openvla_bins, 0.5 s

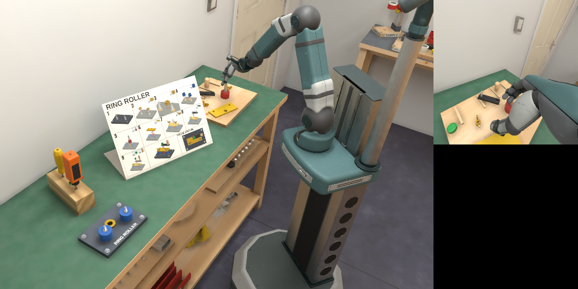R 32 -299 1935, -57 64 52, 7 -59 80, 51, tips 15 13 124, 21 79 126, 4 80 125. Base. Camera 1133, 7 -78 -62

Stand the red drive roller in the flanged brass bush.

136 135 223 125 143 136 136 128 128 128 128 128 128 128 128 128 128 128 128
